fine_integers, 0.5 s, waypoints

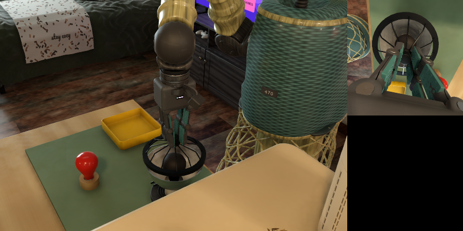R 732 -10 210, -1 0 -100, 88 -48 -1, 18. Camera 1309 424 731, -67 -51 -54, -61 79 1
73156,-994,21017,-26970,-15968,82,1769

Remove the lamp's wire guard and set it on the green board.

79677,-3140,23450,-26977,-15973,72,0
